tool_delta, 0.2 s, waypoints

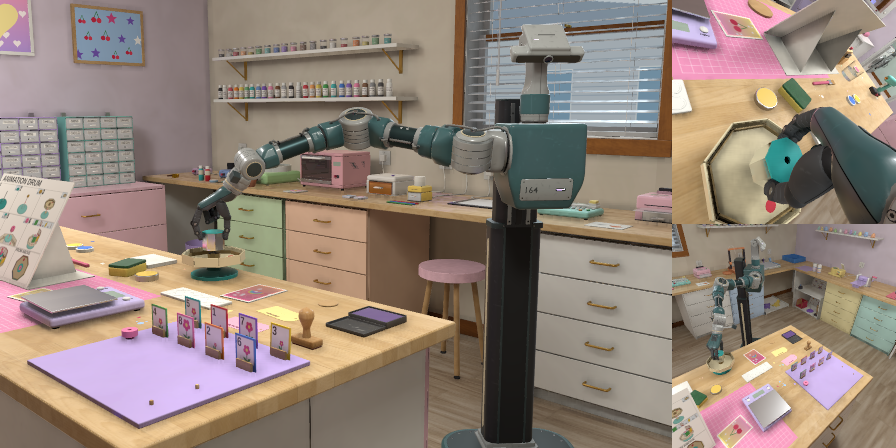R -340 343 1877, 0 100 -1, -100 0 7, 51, tips 14 11 124, 23 77 125, 7 78 125, -10 43 56, -22 42 51. Base. Camera 459, 0 16 99, 100 0 0

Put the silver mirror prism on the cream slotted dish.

R500500506500500500486t501519497i500490499m500492498r500500500l501500501 B501500500
